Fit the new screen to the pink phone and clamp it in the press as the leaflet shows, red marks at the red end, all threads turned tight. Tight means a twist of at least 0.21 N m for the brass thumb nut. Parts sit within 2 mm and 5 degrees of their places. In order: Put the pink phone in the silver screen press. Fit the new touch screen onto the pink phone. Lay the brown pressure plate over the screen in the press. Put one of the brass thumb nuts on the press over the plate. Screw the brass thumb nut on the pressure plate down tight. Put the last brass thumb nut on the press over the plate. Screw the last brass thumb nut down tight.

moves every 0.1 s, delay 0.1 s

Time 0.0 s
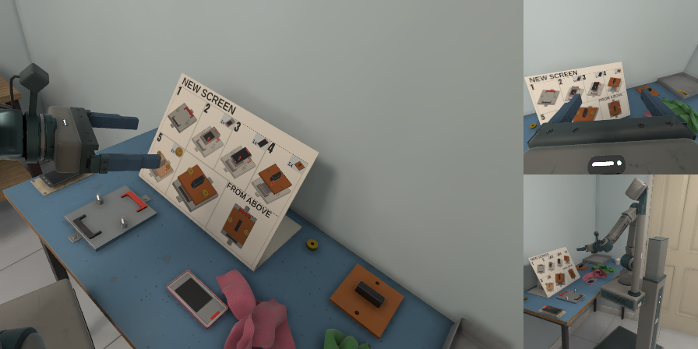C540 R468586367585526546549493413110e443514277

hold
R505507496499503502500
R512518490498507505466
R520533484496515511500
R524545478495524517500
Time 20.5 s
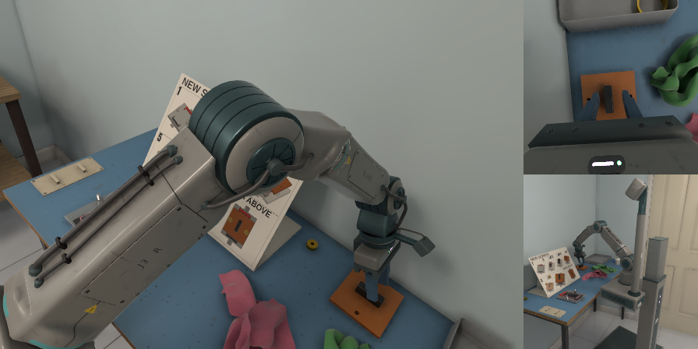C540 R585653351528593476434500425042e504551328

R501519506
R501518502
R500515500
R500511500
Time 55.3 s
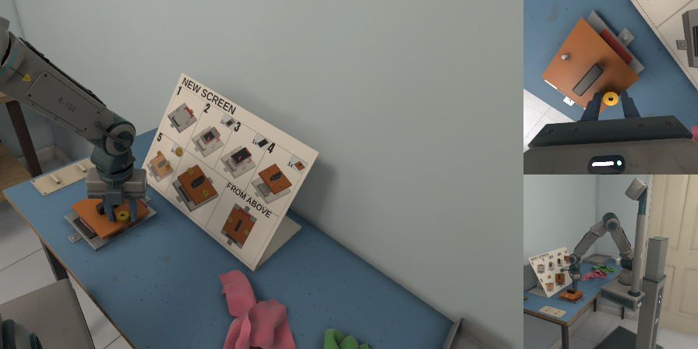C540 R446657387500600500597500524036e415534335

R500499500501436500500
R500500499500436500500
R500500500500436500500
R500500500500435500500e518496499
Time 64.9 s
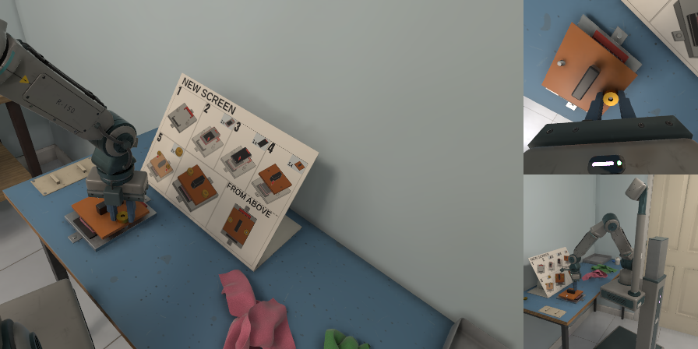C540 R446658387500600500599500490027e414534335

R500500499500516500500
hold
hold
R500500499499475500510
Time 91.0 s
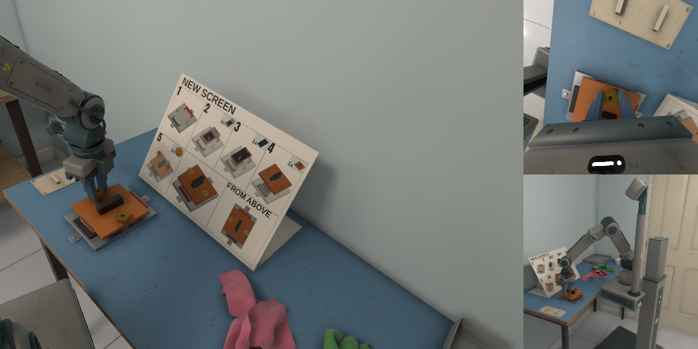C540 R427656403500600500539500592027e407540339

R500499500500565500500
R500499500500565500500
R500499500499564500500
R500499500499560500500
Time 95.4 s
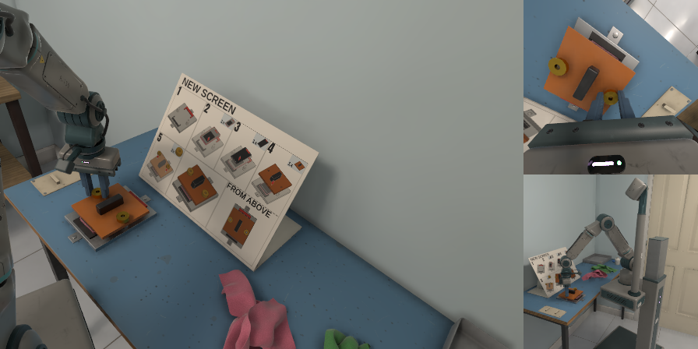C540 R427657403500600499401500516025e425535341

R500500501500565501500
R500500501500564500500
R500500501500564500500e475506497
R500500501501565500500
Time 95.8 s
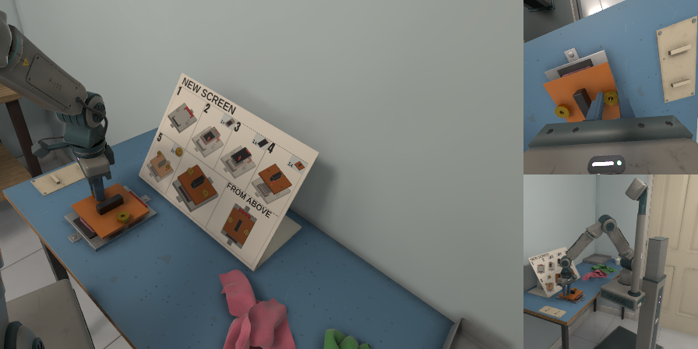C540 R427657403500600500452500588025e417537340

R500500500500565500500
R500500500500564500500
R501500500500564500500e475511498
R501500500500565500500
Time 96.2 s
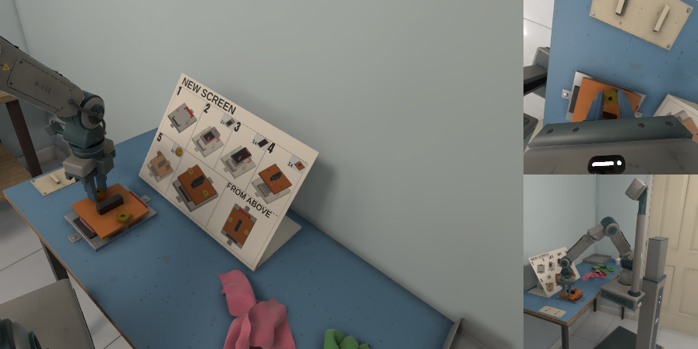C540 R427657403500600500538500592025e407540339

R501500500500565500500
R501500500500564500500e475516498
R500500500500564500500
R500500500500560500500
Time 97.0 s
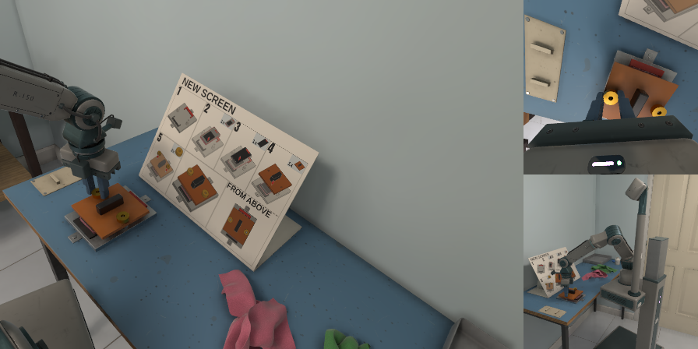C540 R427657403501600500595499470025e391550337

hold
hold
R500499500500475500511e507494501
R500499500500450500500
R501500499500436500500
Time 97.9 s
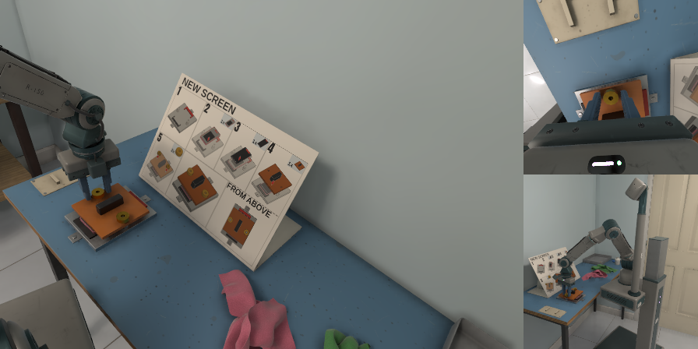C540 R427657403500600500569500572036e402543338

R500499500500436500500
R500500500500436499500
R500500500500435499500
R500500499500435500500e521493502
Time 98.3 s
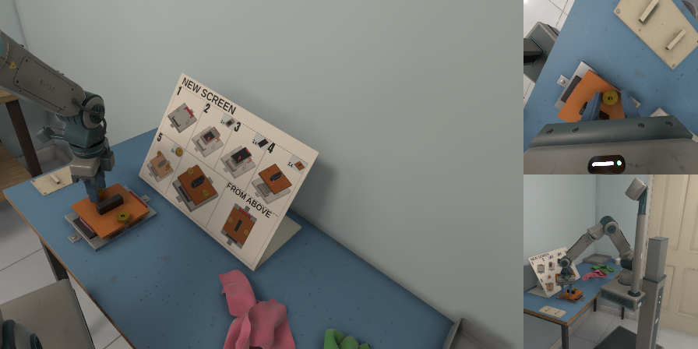C540 R427657404500600501487499599036e412538339

R500499500500436500500
R500499500500436500500
R500500500500436500500
R501500500500436500500
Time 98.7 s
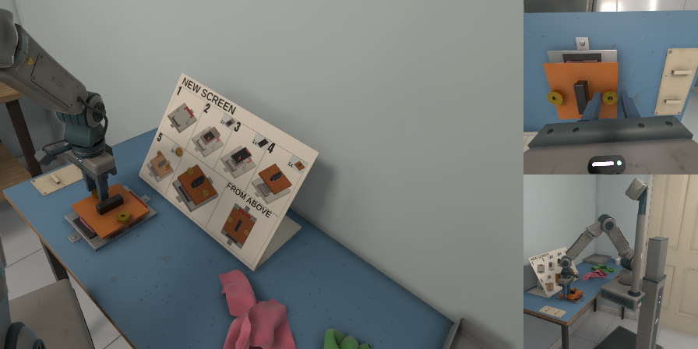C540 R427657403500600500414500551036e420536340

R500500500500436500500
R500500499500436499500
R500500499500435499500e517498501
R500500500500435500500
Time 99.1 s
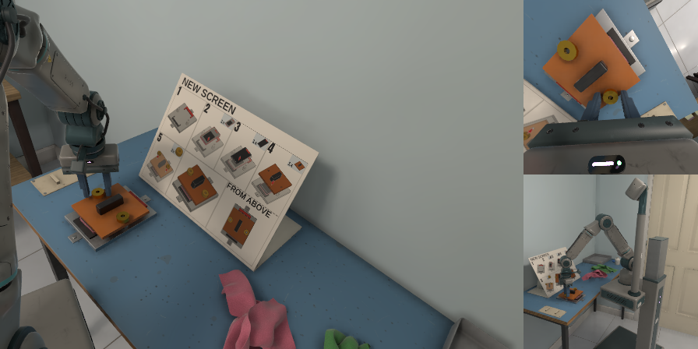C540 R427657403500600500406500465036e429535342

R500500500500436500500
R501500500500436500500
R500500500500436500500
R500500500500436500500e518501502
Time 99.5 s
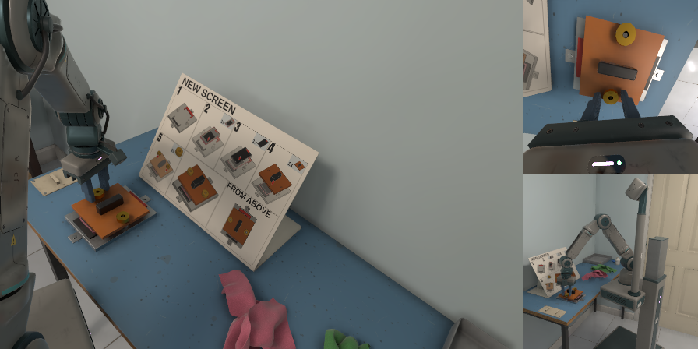C540 R427657403500600500470500405036e437534343

R500500500500444499500
R500500499500485500500
R500500500500531500483
R500500500500559501500
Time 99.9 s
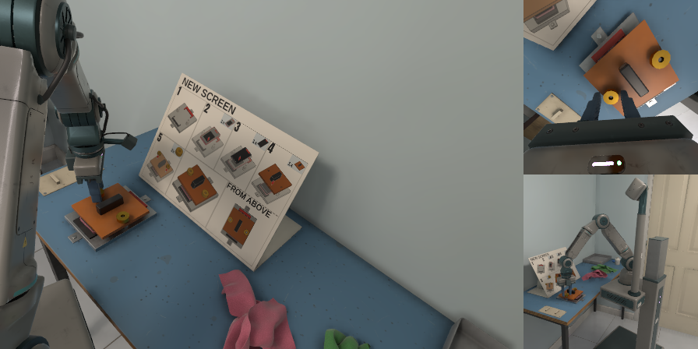C540 R427657403500600500516500401036e443535344

R499499500500565500500
R499499500501565500500
R499499500501565500500e477499497
R499499501501565501490
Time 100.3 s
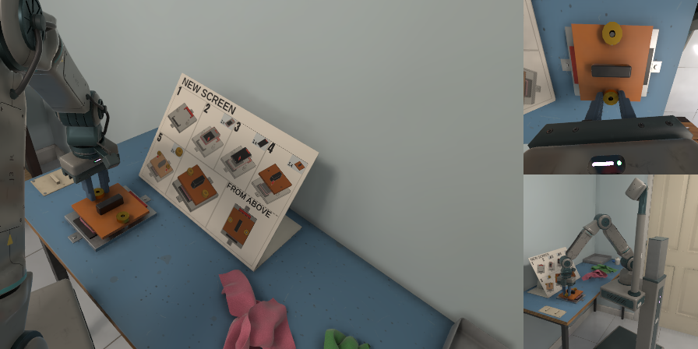C540 R427657403501600500434500425027e436534343

R499499501500565501500
R499499501500565501500
R500499501500565501500e478503497
R500499501500564501500
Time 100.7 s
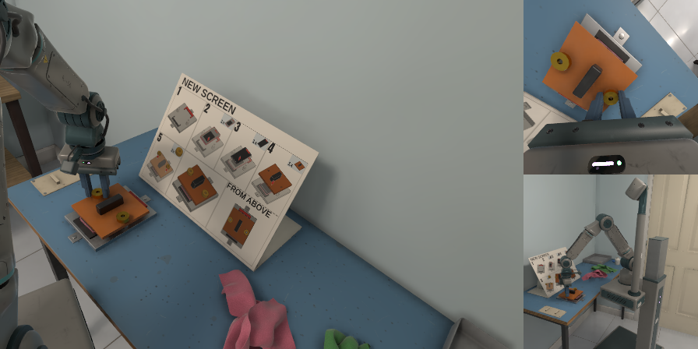C540 R427657403500600499400500506027e427535342

R500499501500564500500
R500499501500565500500
R500499501501565500500
R500499501501565500500e475507497
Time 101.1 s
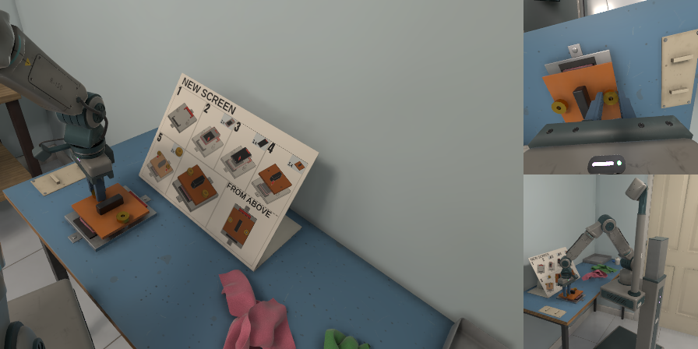C540 R427657403500600500442500582027e419536340

R500499501500564500500
R501499500500564500500
R501499500500564500500
R501499500500565500500e474511498
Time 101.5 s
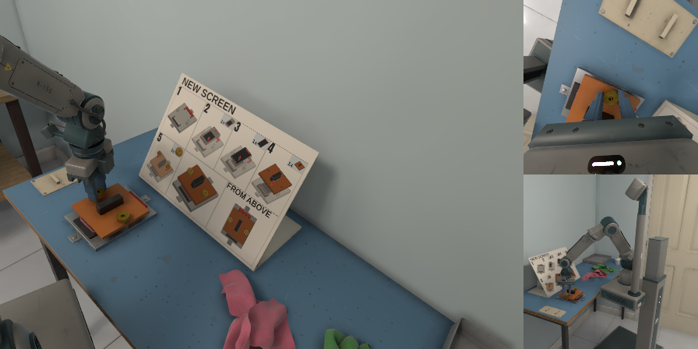C540 R427657403500600500528500596027e409539339

R501499500500565500500
R501499500500565500500
R501499499500564500500
R501499499500564500500e474518498
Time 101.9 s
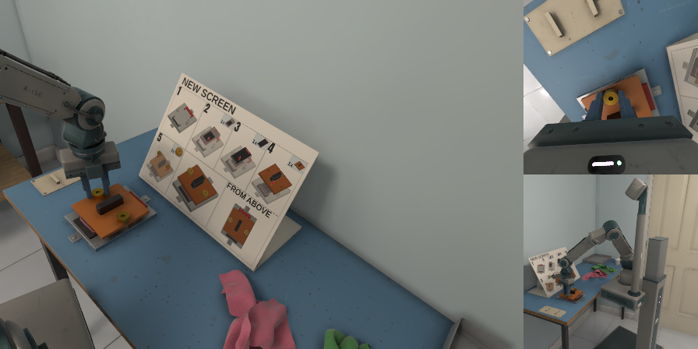C540 R427657404500600501593500538027e399544338

R500499499500560500500
R500499499500540500500
hold
hold
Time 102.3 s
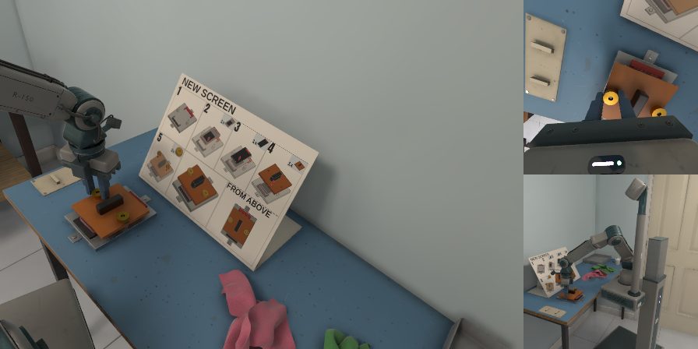C540 R427657404501600501596500471027e391550337

R500499499499500500500
hold
hold
hold
R500499499500475500510
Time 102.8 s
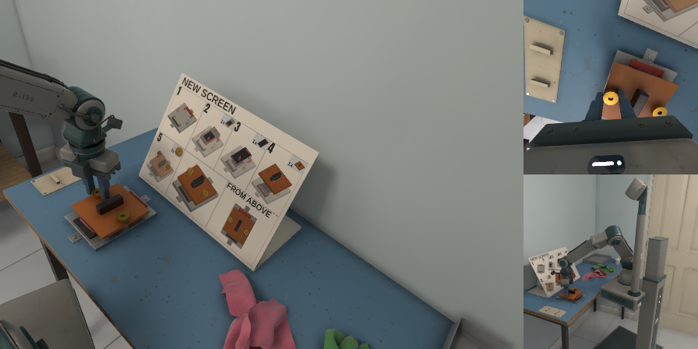C540 R427657404501600500595500470027e391551338

R500499499500450500509
R501499500501436500500
R500500500501436500500e522485501
R500500500500436499500
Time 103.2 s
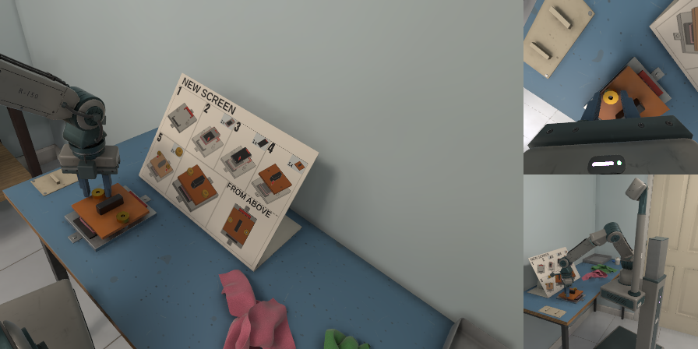C540 R427657403500600501597500524036e397546338

R500500500500435499500
R500499500500435500500
R500499500500436500500
R500499500500436500500
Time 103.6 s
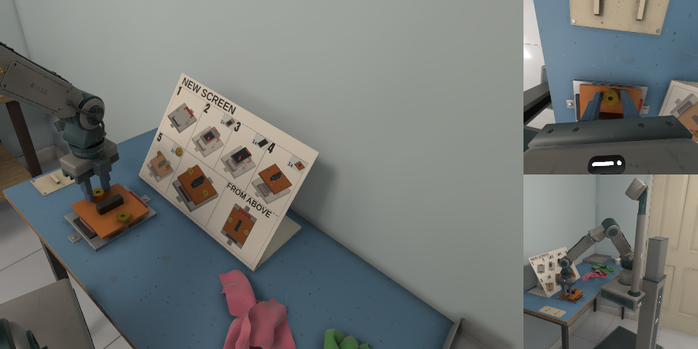C540 R427657403500600500541500591036e406541339

R500500500500436500500
R500499500500435500500e522493501
R500500500501435500500
R500500500500436500500
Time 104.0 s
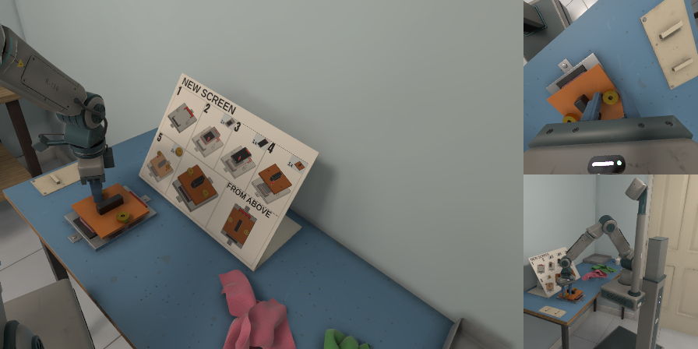C540 R427657403500600500455500589036e416537340

R501500499500436500500
R500500500500436499500
R500499500500436499500
R500500500500436500500e517498502
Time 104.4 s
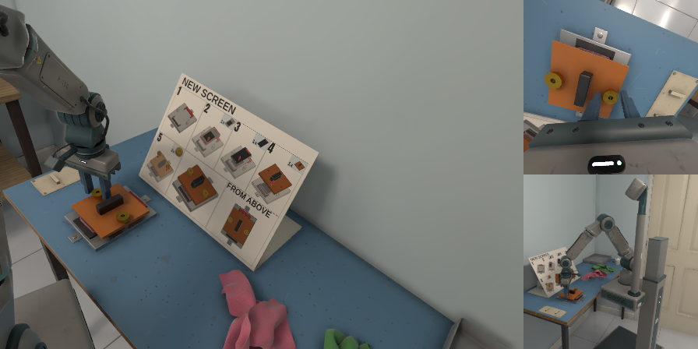C540 R427657403500600500402500520036e425535341

R500500500500436500500
R500500499500435500500
R500500500500435499500
R501500500500436500500
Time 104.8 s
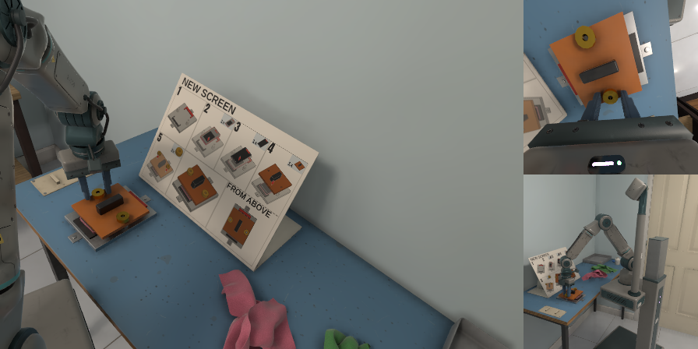C540 R427657403500600500423500436036e432535342

R500500500500436500500
R500500500500436500500
R500500500500444499500
R500500500500485500500
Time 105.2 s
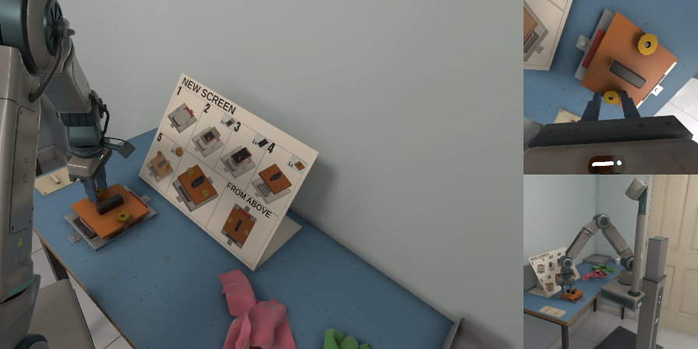C540 R427657403500600500503500400036e441535344

R500500499500531500484e487498498
R500500499500559501500
R499499500500565500500
R500499500500565500500
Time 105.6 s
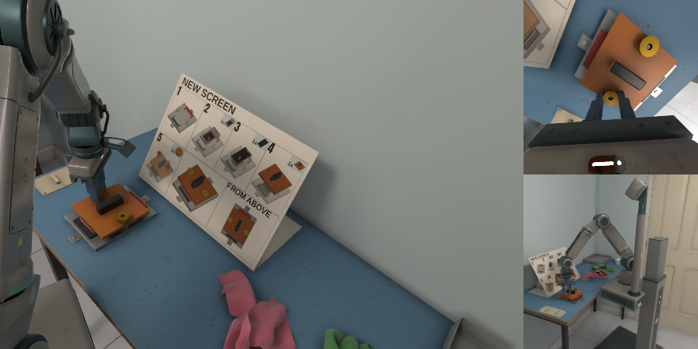C540 R427657403500600500484500401026e439535343

R500499500500565500500
R500499500501565501500e478500497
R500499500500565501490
R500499500500564500500
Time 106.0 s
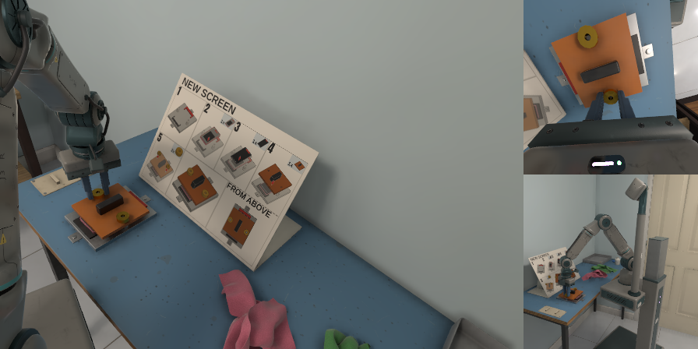C540 R427657403500600500412500452026e431535342

R500499500500564500500
R500499500500564501500
R500499500500565501500e477504497
R500499500500565501500
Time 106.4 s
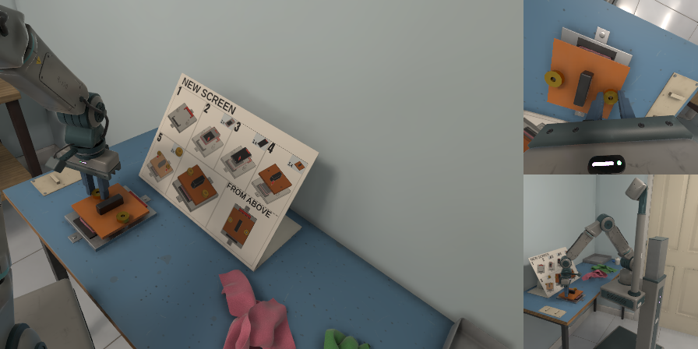C540 R427657403500600500408500538025e423535341

R500499500500564500500
R500499500500564500500
R500499500500565500500
R500499500500565501500e475509498
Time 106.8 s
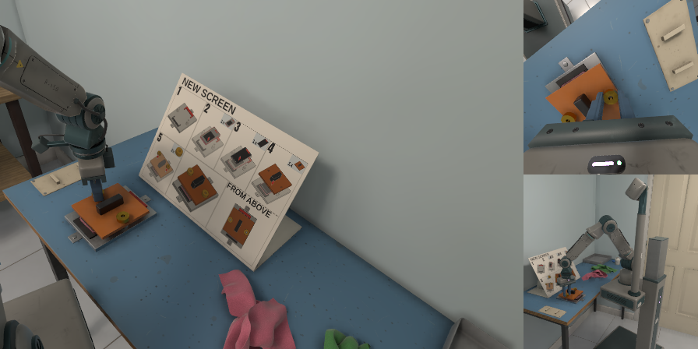C540 R427657403500600500472500596025e414538340

R500499500500564501500
R500499500500564500500
R500499500500564500500
R500499500500565500500
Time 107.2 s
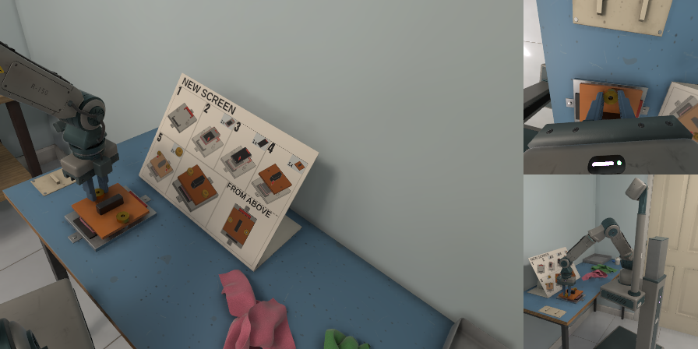C540 R427657403500600501558499581025e404542339

R500499500500565501500e475517499
R500499500500564501500
R500499500499560500500
R500499500499540500500
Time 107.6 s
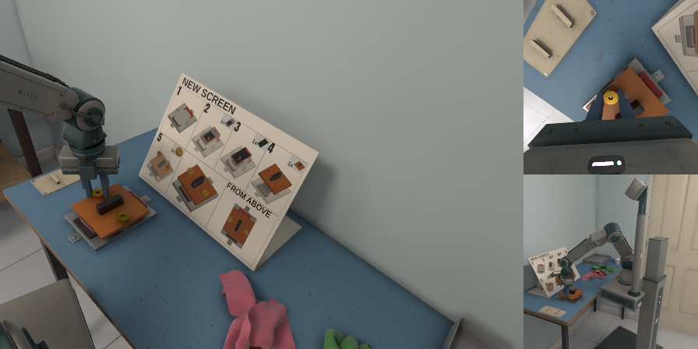C540 R427657403500600501600500505025e394548338

R500499500500517500500
hold
hold
R500499500500476500510
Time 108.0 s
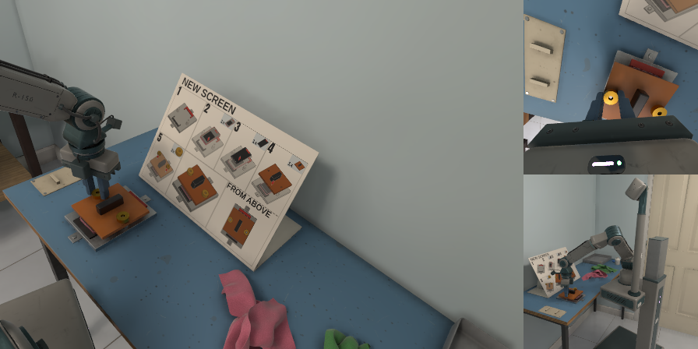C540 R427657403501600501596499471026e390551338

R500499500500451500500
R501500500500437500500e522484501
R501500499500436500500
R500500499500436500500
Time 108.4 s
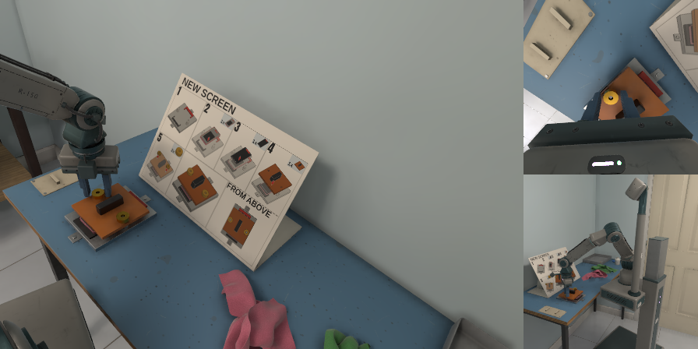C540 R427657404500600501597499524036e396546338

R500499500501436500500
R500500500501435500500
R499500500500435499500
R500500499500436499500e521492502
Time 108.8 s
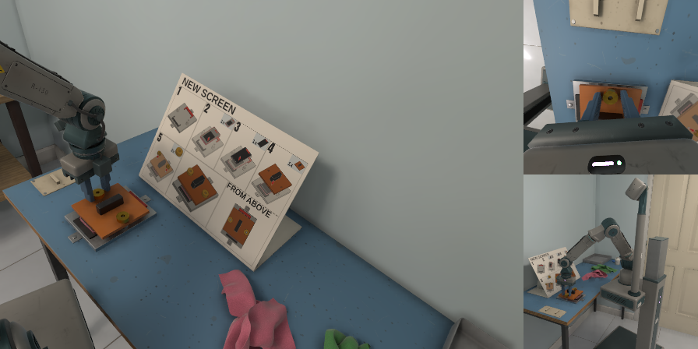C540 R427657403500600501541499591036e407540339

R500499500500436500500
R500499500500436500500
R501500500500435500500
R500500499500435500500
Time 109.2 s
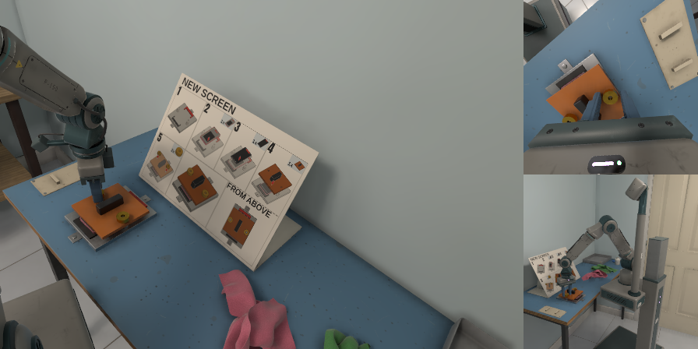C540 R427657403500600500455500589036e416537340

R500500500500436500500e519496502
R500499500500436499500
R500500500500444499500
R500500500500485500500
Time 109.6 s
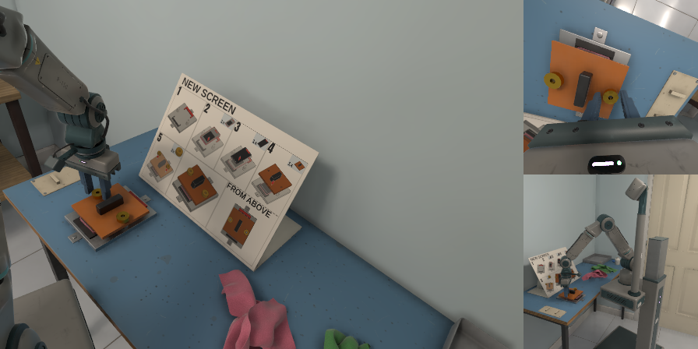C540 R427657403500600500402500520036e424535341

R500500500500532501484
R499500499500559501500
R500500499500565500500
R500500500500566500500e475505497
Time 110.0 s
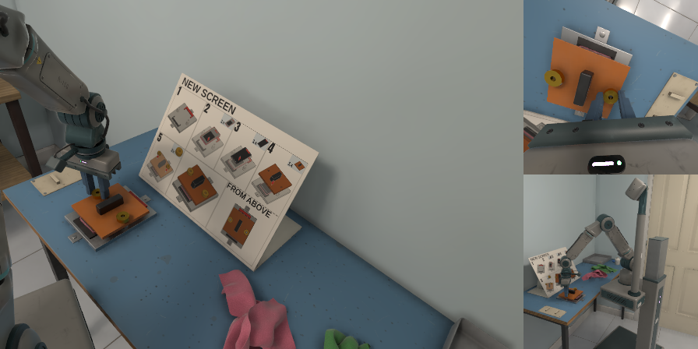C540 R427657403500600500407500538027e423535341

R500500500500565500500
R500500500500565501500
R499500500500561501490e478507498
R500500500500541501490
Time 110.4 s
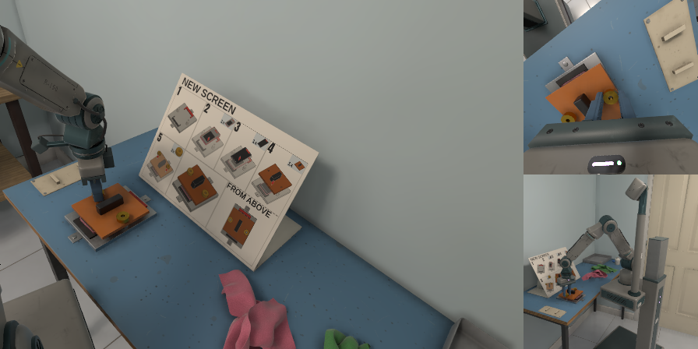C540 R427657403500600500472500596028e414538340

R500500500501517500490
R501500500501503500490
hold
hold
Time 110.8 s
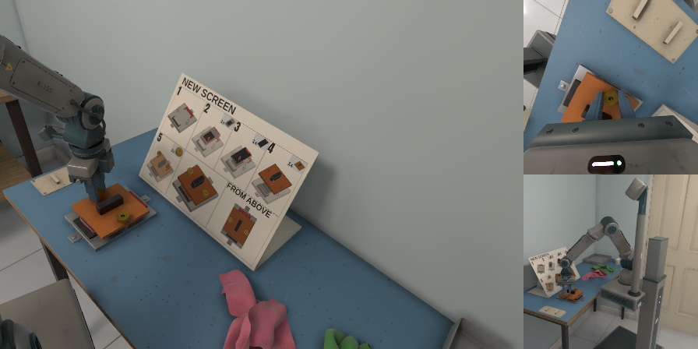C540 R427657403500600500508500600026e410539339

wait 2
R501500500500521500500
R501500500500539501500
R499500500500533500500
hold
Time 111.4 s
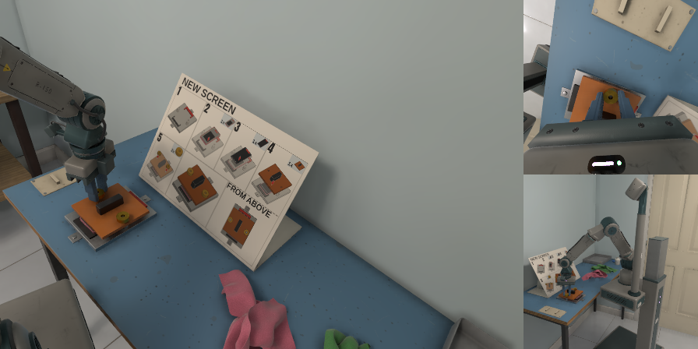C540 R427657403500600500532500595027e408540339

hold
R500500500
hold
R500500500500501501515
hold
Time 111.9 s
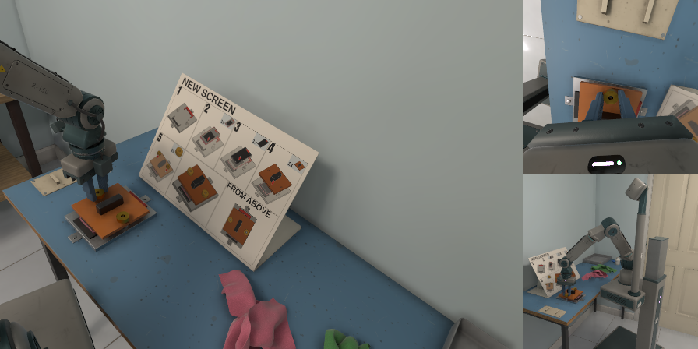C540 R427657403500600500544499590027e406541339

hold
hold
R500494499
R500483499501500500500
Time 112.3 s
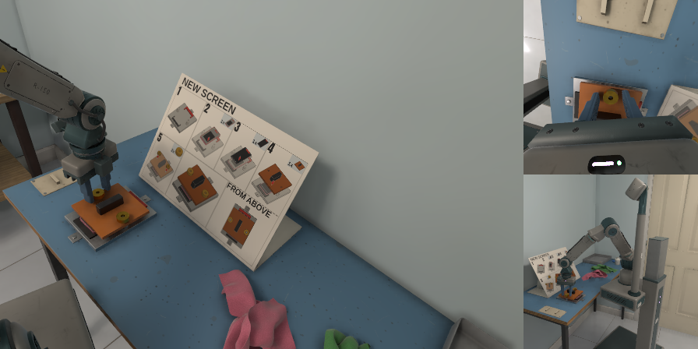C540 R427657403500600500544500590042e406541339

R501470497504500500500e501483478
R501461494508500500500
R501457490512500501500
R502457486515500502500
